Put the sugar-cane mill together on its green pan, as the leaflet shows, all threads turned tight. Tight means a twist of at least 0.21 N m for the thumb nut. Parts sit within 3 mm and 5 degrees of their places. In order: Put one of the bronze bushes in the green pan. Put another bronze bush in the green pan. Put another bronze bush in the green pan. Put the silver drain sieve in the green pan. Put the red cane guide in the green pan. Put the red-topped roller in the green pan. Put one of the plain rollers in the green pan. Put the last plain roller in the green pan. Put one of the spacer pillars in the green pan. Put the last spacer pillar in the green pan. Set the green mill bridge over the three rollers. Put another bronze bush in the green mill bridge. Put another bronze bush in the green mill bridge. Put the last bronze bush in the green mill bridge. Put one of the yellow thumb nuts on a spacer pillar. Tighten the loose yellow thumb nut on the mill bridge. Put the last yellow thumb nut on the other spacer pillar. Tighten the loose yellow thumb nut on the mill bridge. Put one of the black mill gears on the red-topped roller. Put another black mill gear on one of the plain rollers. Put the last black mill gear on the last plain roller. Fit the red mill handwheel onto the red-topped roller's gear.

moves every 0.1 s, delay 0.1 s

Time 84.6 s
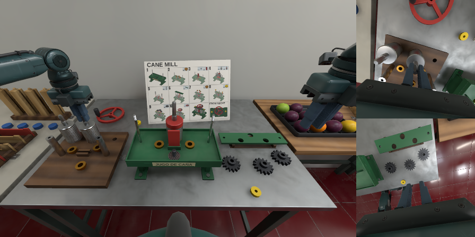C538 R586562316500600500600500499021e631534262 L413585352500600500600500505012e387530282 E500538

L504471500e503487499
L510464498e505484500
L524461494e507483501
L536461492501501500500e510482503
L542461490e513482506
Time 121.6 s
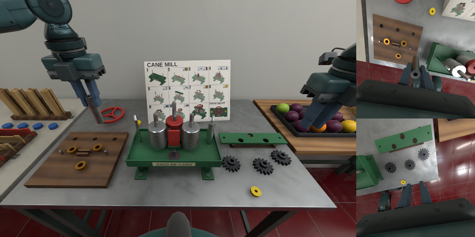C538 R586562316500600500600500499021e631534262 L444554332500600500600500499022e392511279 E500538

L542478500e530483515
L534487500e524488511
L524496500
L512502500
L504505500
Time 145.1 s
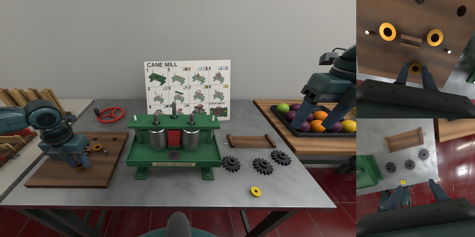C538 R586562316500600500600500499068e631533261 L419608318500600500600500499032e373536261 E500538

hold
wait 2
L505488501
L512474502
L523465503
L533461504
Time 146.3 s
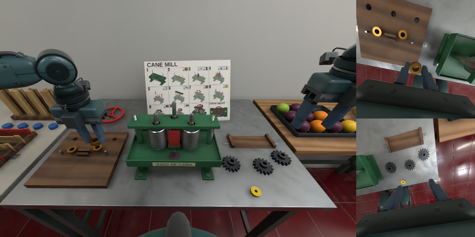C538 R586562316500600500600500499068e631533261 L444576322500600500600500499031e385519275 E500538

L537459506e527475518
L538461506e529476517
L540464506e532477517
L545471507e536479518
L550479507e541482520
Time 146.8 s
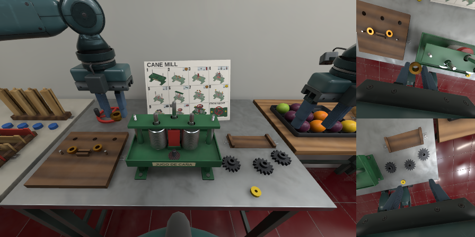C538 R586561316500600500600500499068e631533261 L466556325500600500600500499031e402506285 E500538

L552483508e544486519
L553485508e546488517
L553488507e547491515
L553491508e549494513
L553496508e550498511
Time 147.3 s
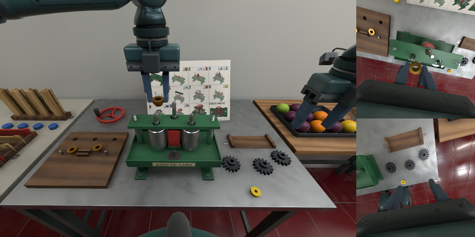C538 R586562316500600500600500499068e631533261 L495549329499600499600501499031e429501294 E500538

L552500507e549502509
L538508505e535505506
L521514504
L507513502
L501508501
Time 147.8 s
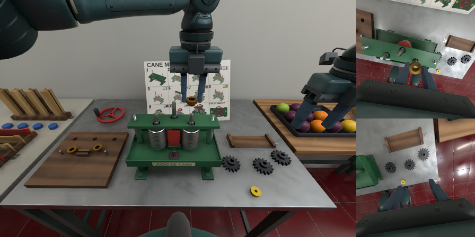C538 R586562316500600500600500499068e631533261 L512553331500600500600500499031e445503298 E500538

L500504500
hold
hold
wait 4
L499504494
L499508488
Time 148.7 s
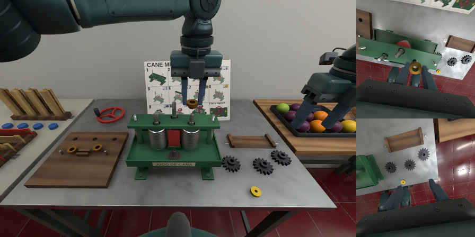C538 R586562316500600500600500499068e631533261 L512554331500600500600500499031e445503298 E500538

L500510491
L500510497
L500517500
L500522500
L500519500
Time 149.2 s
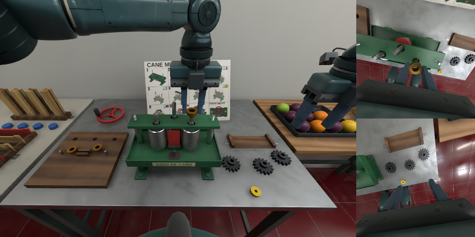C538 R586562316500600500600500499068e631533261 L512560328500600500600500499031e442505299 E500538

L500513500e499502501
L500510500
L500509500
L500507500
hold
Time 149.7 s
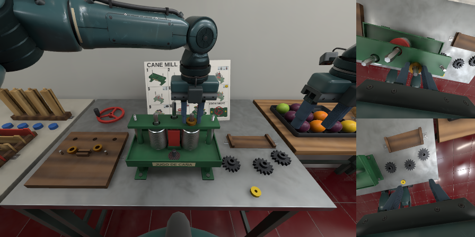C538 R586562316500600500600500499068e631533261 L512568328500600500600500499031e442507301 E500538

hold
L500501500500500500510
hold
hold
hold
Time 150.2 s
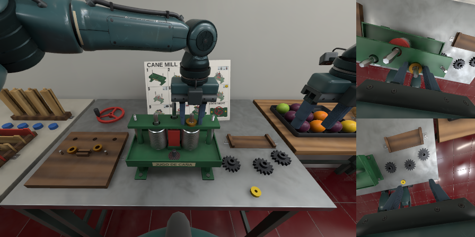C538 R586562316500600500600500499068e631533261 L512569328500600500600500499041e442507301 E500538

hold
hold
L500490500
L500482500
L500478500
L500478500
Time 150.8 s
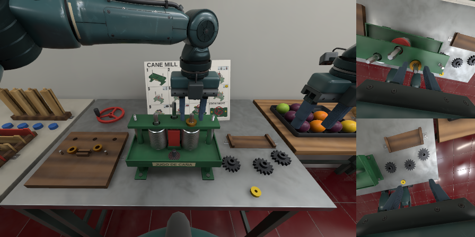C538 R586562316500600500600500499068e631533261 L512564328500600500600500499041e442506300 E500538

L499475500
L494473500500498500500e497488492
L477480502500494500500e481488491
L459490503500490500500e464493491
R499500500 L448497503500488500500e455498490
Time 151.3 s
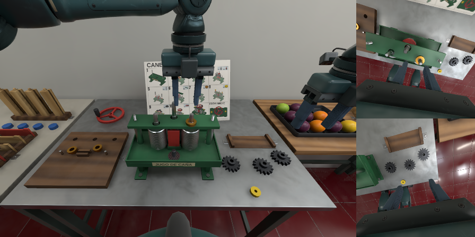C538 R586562316500600500600500499068e631533261 L505552328500600500600500505041e439501297 E500538

L445501503500488500503e453501488
L445505503500488500500e454503486
L445508503499487500500e457506485
L446512503499487500500e459509485
L447515503500487501500e461512484
